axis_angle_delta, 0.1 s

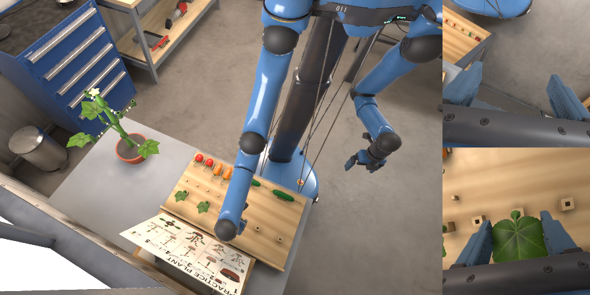R 535 -301 102, -40 16 -90, 37 93 0, 68. L 275 216 164, 0 0 -100, 0 100 0, 94. Base. Camera 787 -318 1158, -49 -7 -87, -11 99 -2

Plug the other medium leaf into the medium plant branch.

right position: 0.3 -2.4 2.0; rotation: -0.21 -0.07 -0.97 8.5; gripper: 5.8
left position: 0.0 0.0 0.0
base: 0.0 0.0 0.0
